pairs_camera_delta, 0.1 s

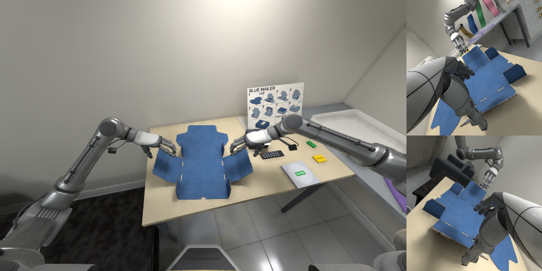R 198 90 652, -25 69 68, -97 -17 -19, 104, tips 9 -10 133, 25 112 135, 6 112 136, -11 113 131. L -199 96 646, 26 68 69, -97 19 17, 104, tips 9 10 133, 25 -113 135, 6 -113 135, -11 -113 131. Base. Head 0 45. Camera 666, 0 -70 -71

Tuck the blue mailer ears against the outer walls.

R: position x=+2 y=+0 z=-2 rotation rx=+0.9 ry=+0.0 rz=+0.0 grip=-3 thumb thumb_x=+1 thumb_y=+5 thumb_z=+1 index index_x=+0 index_y=-4 index_z=+1 middle middle_x=+0 middle_y=-2 middle_z=+0 ring ring_x=+0 ring_y=-3 ring_z=+0 | L: position x=-3 y=-4 z=+1 rotation rx=-1.1 ry=-0.4 rz=+0.4 grip=-1 thumb thumb_x=+1 thumb_y=-4 thumb_z=+1 index index_x=+0 index_y=+3 index_z=+1 middle middle_x=+0 middle_y=+3 middle_z=+1 ring ring_x=+0 ring_y=+3 ring_z=+0 | base forward=+0 left=+0 turn_left=+0.0
